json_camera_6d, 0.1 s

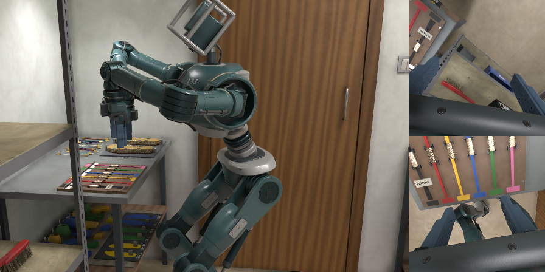R -293 14 1628, 0 97 25, 8 -25 96, 70. L -269 10 1335, 0 97 26, 34 24 -91, 110. Base. Camera 582, 0 -97 -26
{"right": {"position": [-0.293, 0.014, 1.628], "rotation": [-0.996, -0.019, 0.082, 0.084, -0.251, 0.964], "gripper": 0.070}, "left": {"position": [-0.269, 0.010, 1.335], "rotation": [0.941, -0.089, 0.326, 0.338, 0.241, -0.910], "gripper": 0.110}, "base": [0.000, 0.000, 0.000]}

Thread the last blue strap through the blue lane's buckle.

{"done": true}
